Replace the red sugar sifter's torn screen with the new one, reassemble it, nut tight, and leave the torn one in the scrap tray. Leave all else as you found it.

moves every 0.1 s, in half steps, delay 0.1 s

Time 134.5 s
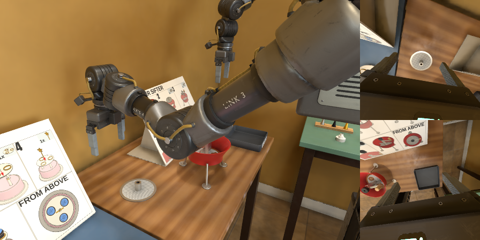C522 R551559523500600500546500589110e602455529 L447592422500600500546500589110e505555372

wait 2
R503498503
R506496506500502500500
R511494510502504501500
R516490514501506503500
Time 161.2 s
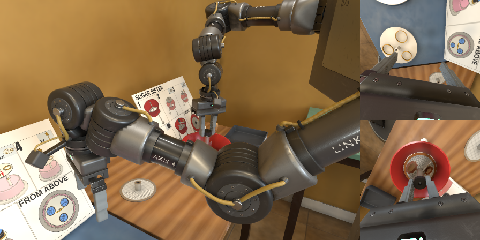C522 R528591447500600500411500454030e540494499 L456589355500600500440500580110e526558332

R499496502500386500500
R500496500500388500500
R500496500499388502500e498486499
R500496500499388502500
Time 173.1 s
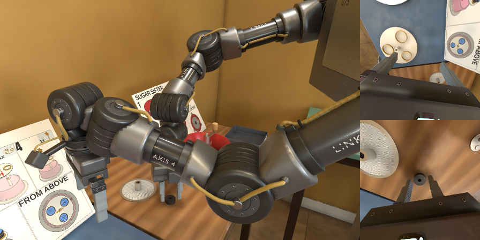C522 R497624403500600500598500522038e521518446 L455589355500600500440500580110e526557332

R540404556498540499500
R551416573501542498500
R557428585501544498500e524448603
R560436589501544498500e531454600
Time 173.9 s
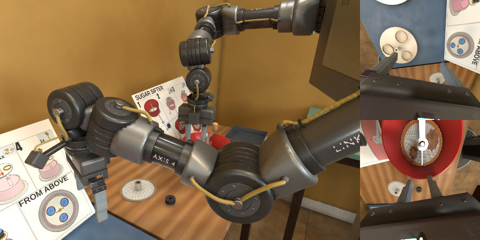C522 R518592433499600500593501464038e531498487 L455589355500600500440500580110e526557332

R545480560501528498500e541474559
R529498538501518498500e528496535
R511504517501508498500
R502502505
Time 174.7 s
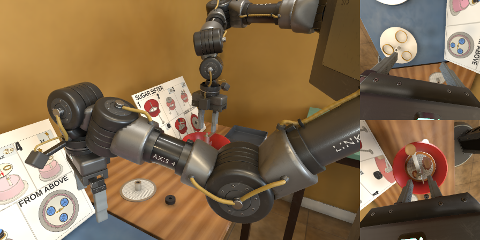C522 R528587447500600500583500444038e540491500 L455589355500600500440500580110e526557332

R500578500
R499582502
R500572500
R502556501
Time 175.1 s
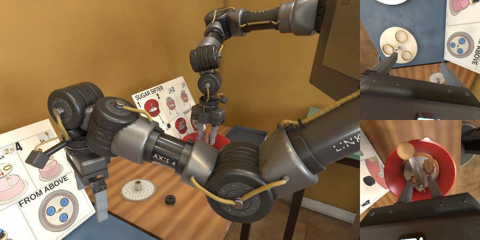C522 R527601447500600500583500445038e540502498 L455589355500600500440500580110e526557332

R503530499
R500510500
hold
R500498500500500500462
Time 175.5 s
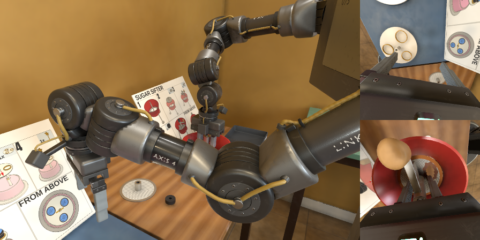C522 R528609447500600500583500445038e540508498 L456589355500600500440500580110e526557332

hold
hold
hold
hold
R500500500
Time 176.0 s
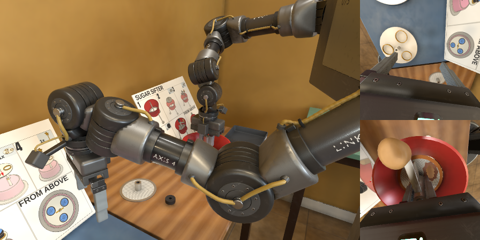C522 R528609447500600500583500445022e540508498 L456589355500600500440500580110e526557332

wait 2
R500476500e496478501
R500450500e494456504
R500426500
R500410500
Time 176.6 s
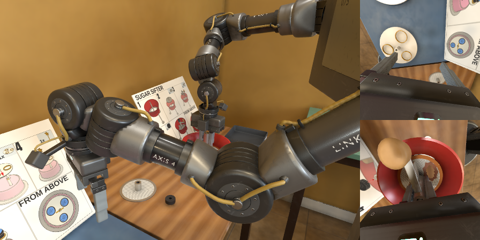C522 R528604447500600500583500445022e540504498 L455589355500600500440500580110e526557332

R500408500
R501414503
R514438515
R531466534
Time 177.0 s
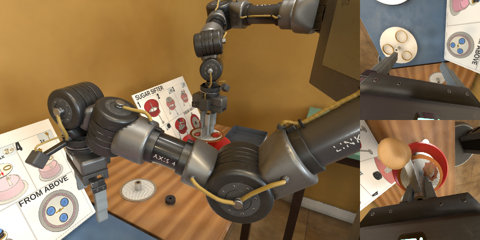C522 R528586447500600500583500445022e541491500 L456589355500600500440500580110e526557332

R552494558
R565512575
R572524584e591518574
R574530585e600518571
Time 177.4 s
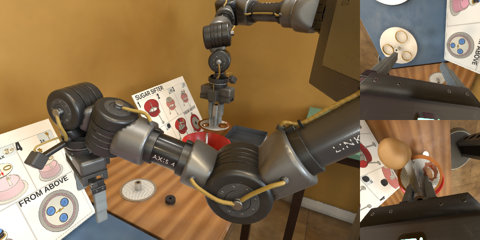C522 R537583458500600500583500445022e552489511 L455589355500600500440500580110e526557332

R575536583
R572538580
R571538582
R571540582
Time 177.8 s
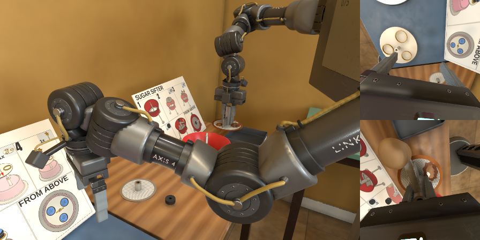C522 R553591476500600500583500445022e576494526 L455589355500600500440500580110e526557332

R573540582
R573542582
R572542580
R571544577
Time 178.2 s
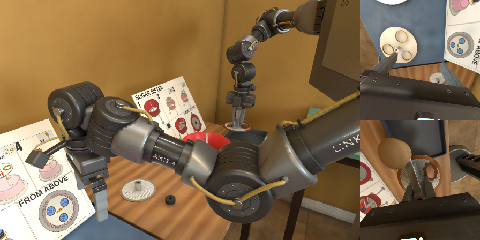C522 R568600494500600500583500445022e603498532 L456589355500600500440500580110e526557332

R562542572
R554542563
R538538543
R518530521
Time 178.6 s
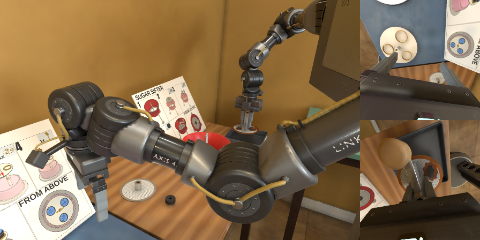C522 R582610509500600499583500445022e621498532 L456589355500600500440500580110e526557332

R504516506
hold
hold
hold
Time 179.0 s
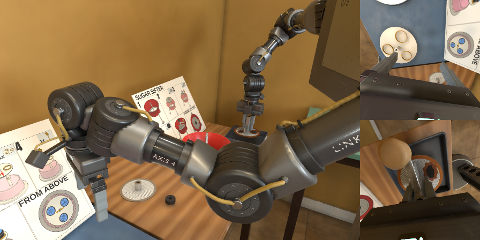C522 R584614512500600500583500445022e621498532 L455589355500600500440500580110e526557332

hold
hold
R500516500
R500534500
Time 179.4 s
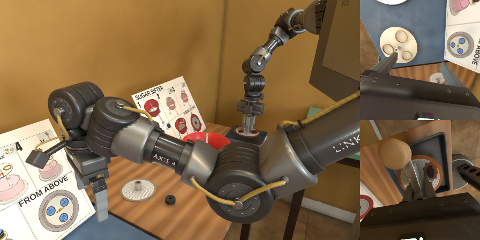C522 R584614512500600500583500445022e621498532 L456589355500600500440500580110e526557332

R501544498
R501544498
R500532500
R501520498
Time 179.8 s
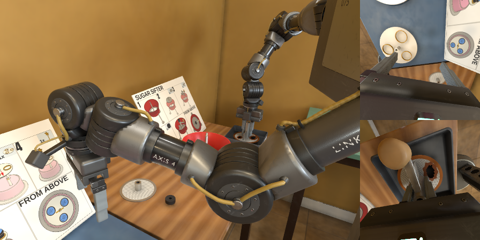C522 R584623512500600500583500445022e614502532 L455589355500600500440500580110e526557332

R503508499
hold
R500502500
hold
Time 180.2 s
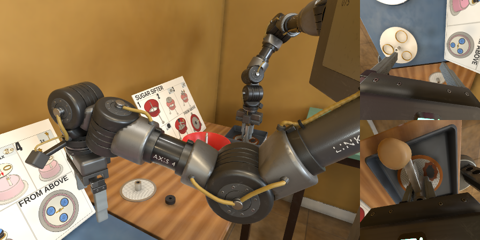C522 R584626512500600500583500445022e612503532 L456589355500600500440500580110e526557332

R500498500
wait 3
R500500500500500500520
hold
hold
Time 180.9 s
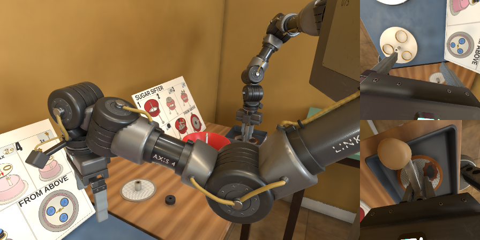C522 R584626512500600500583500445022e612503532 L456589355500600500440500580110e526557332

hold
hold
hold
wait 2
R501484498500500500504
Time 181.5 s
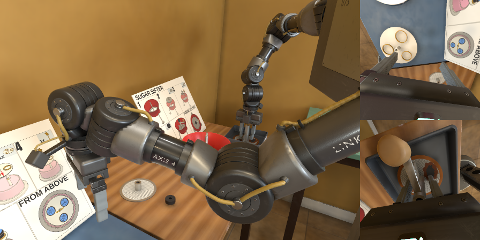C522 R584626512500600500583500445042e612503532 L456589355500600500440500580110e526557332

R501466498
R500446500
R500434500
R500434500
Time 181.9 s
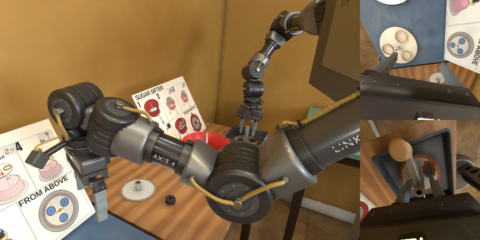C522 R584619512500600500583500445046e617500532 L455589355500600500440500580110e526557332

R497442497
R481454483
R461464467
R435472448
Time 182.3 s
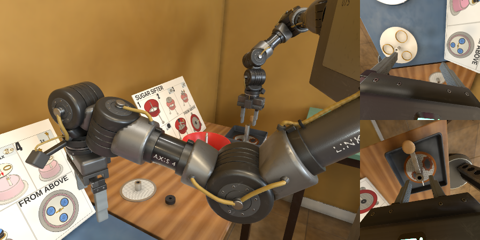C522 R583606511500600500583500445046e625496532 L456589355500600500440500580110e526557332

R415474433
R408480424
R407482421
R405484421
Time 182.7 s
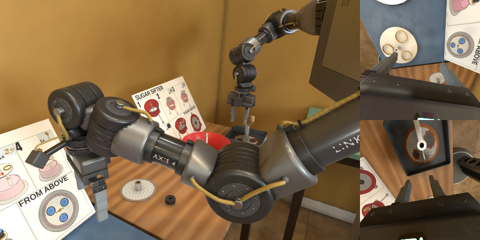C522 R567601498500600500583500445046e606499532 L455589355500600500440500580110e526557332

R405486421e360504464
R405488421
R405486421
R407488421
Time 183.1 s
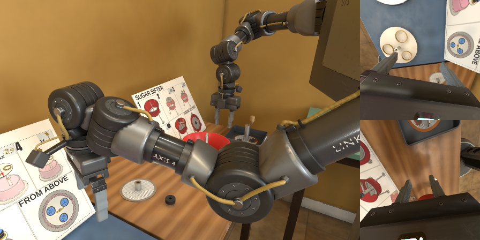C522 R546598481500600500583500445046e577501525 L456589355500600500440500580110e526557332

R406490423
R406490423
R405488421
R405490421
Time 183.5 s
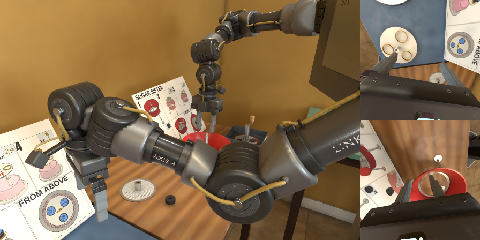C522 R526596464500600500583500444046e553501512 L456589355500600500440500580110e526557332

R405492421e419494415
R405494421e424494408
R407496421e431498404
R407500421e439502401
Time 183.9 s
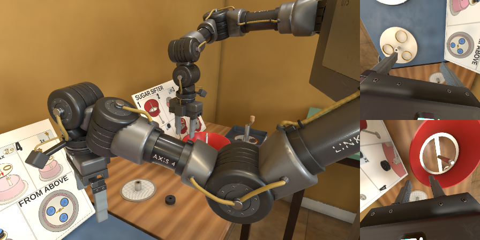C522 R506594448501600500583500445046e536501494 L455589355500600500440500580110e526557332

R407504421
R408508424
R408516424
R412530429
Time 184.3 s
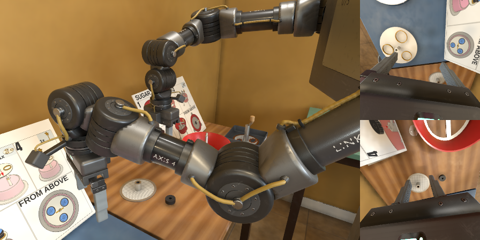C522 R486595431501600500583499445046e524501471 L455589355500600500440500580110e526557332

R427544441
R454550463
R480548485
R494528500
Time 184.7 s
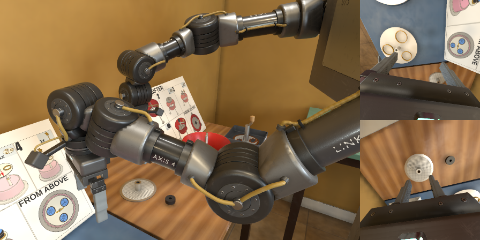C522 R470603418501600500583499445046e519508445 L455589355500600500440500580110e526557332

hold
hold
hold
R499524502
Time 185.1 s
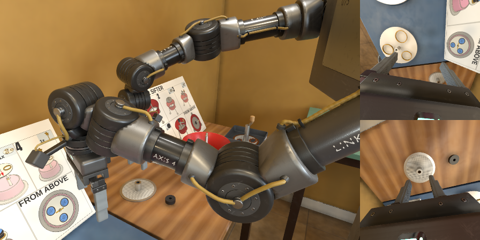C522 R470606418500600500583500445046e519511442 L456589355500600500440500580110e526557332

R499550504
R501572504
R497578503
R499570502e525566426
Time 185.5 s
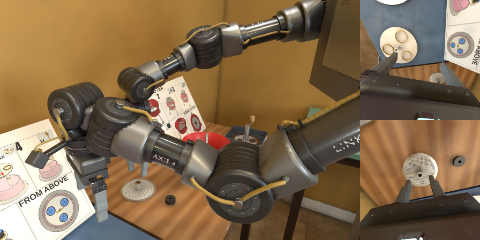C522 R469615419500600500583500445046e521517437 L456589355500600500440500580110e526557332

R499550497e524552443
R498524499e514528471
hold
hold
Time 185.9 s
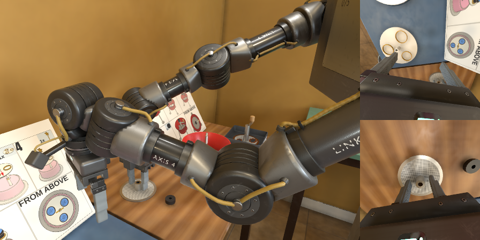C522 R469627419500600500583500445046e525528425 L456589355500600500440500580110e526558332

R500500500500500500460
R500500500500500500460
R501500498500500500460
hold
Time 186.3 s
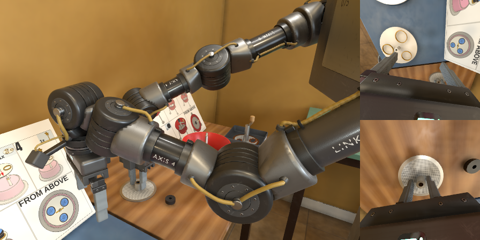C522 R469627419500600500583500445026e525528425 L455589355500600500440500580110e526557332

hold
hold
hold
hold
R501476503
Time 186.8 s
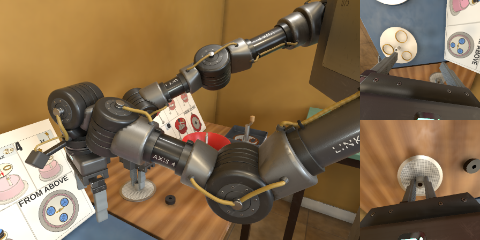C522 R469627419500600500583500445021e525528425 L456589355500600500440500580110e526557332

R501446503
R503412503
R511394504
R520380509
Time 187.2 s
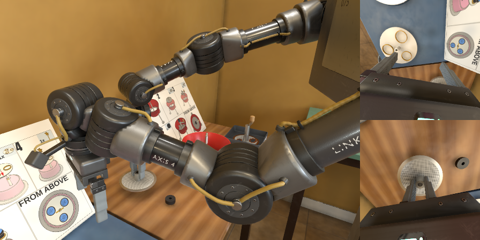C522 R470614419500600500583500445021e521520437 L455589355500600500440500580110e526557332

R531380515e491404588
R549390523e501392589
R569402532e511392591
R587426543e524420597
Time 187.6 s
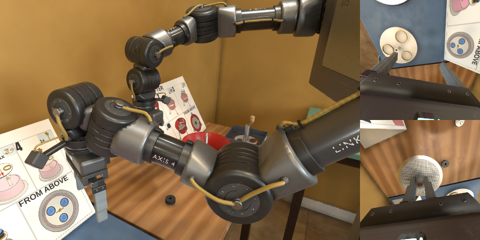C522 R478590423499600500583501445021e519500458 L455589355500600500440500580110e526557332

R601446552e534436598
R610470555e539456590
R615488554e543472589
R615500554
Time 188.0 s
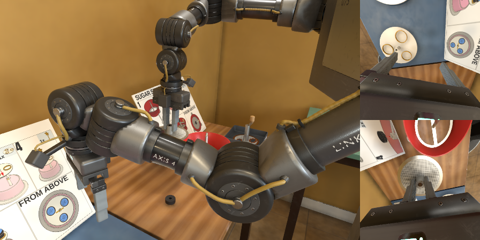C522 R499580433499600500583501445021e526485478 L456589355500600500440500580110e526557332

R611502553
R607508552
R594512545
R565518531
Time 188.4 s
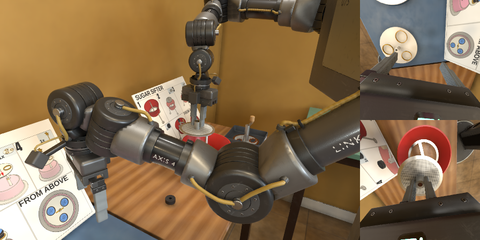C522 R521581444499600500583500445021e536485495 L455589355500600500440500580110e526557332

R535522516
R513518505
hold
hold
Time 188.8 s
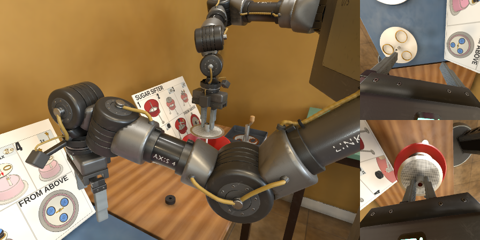C522 R528585447500600500583500445021e540489500 L455589355500600500440500580110e526557332

hold
hold
R500502500
R499506497
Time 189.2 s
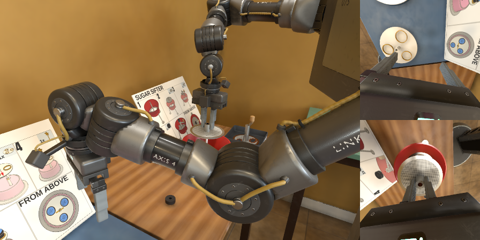C522 R528585447500600500583500445021e540489500 L456589355500600500440500580110e526557332

R501510498
R500510500
R502510501
R502508501
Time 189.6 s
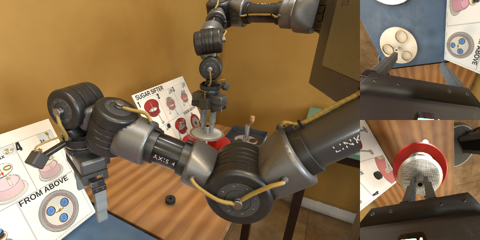C522 R528587447500600500583500445021e540490500 L455589355500600500440500580110e526557332

R500504500
hold
hold
hold
R500520500
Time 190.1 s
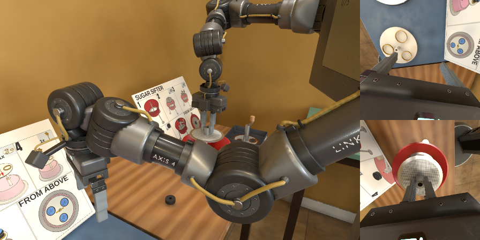C522 R528588447500600500583500445021e540491500 L455589355500600500440500580110e526557332

R500542500e496526494
R500560500e495542490
R500566500e498548493
R500564500e500548494
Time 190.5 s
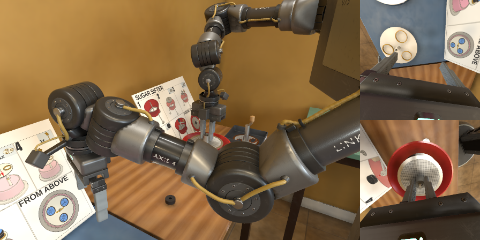C522 R528598447501600500583500445021e539496499 L456589355500600500440500580110e526557332

R500554500
R501542498
R500526500
R500512500
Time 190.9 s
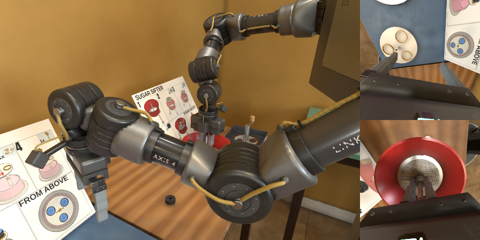C522 R528609447500600500583500445021e539505497 L456589355500600500440500580110e526557332

hold
hold
hold
R500500500
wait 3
R500500500500500500519
hold
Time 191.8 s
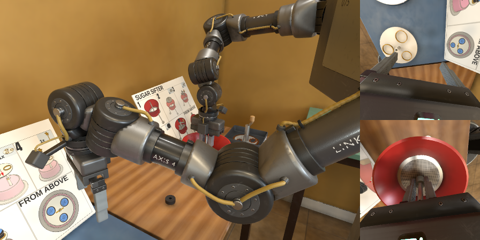C522 R528609447500600500583500445021e539506497 L456589355500600500440500580110e526557332

hold
hold
R500500500
hold
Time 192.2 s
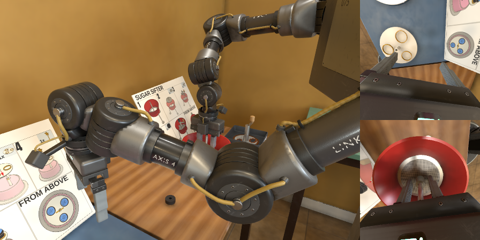C522 R528609447500600500583500445040e539506497 L456589355500600500440500580110e526557332

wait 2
R500480500500500500504
R503456499
R501432498
R500420500
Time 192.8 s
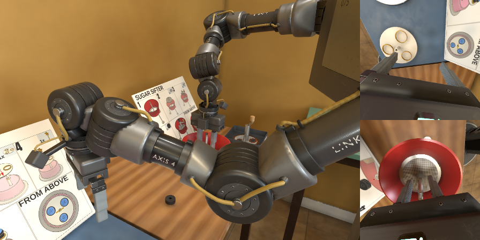C522 R528603447500600500583500445044e539503498 L455589355500600500440500580110e526557332

R500424500
R503440503
R517462519
R535482540
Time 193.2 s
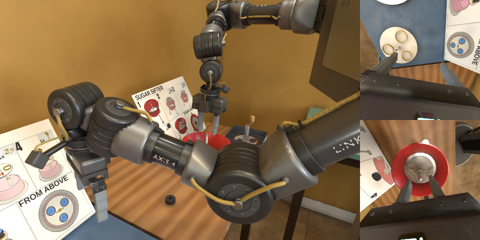C522 R528588448500600500583500445044e540492500 L456589355500600500440500580110e526557332

R557498566e563494562
R574506585497500501500e592500583
R584514595
R585516597497500501500
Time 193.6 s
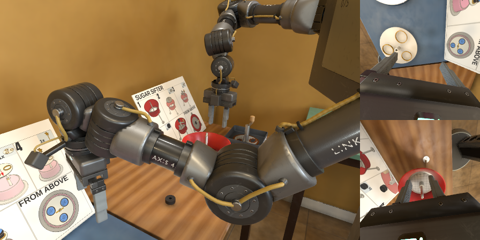C522 R541588462499600499583500445044e553491513 L455589355500600500440500580110e526558332

R584518595
R582516594499500502500
R584518595
R584520595499500502500
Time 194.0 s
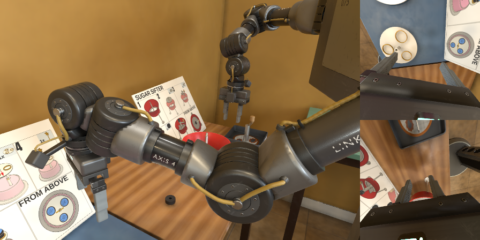C522 R559592483498600497583500445044e585494529 L455589355500600500440500580110e526557332

R584520595497500501500
R582522594
R576524587
R567526576500500500500
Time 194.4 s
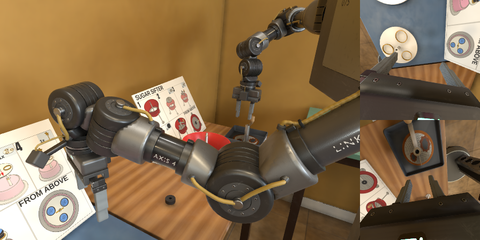C522 R576597503498600496583500445044e620496532 L456589355500600500440500580110e526557332

R547530554
R524528529
R507518511
hold
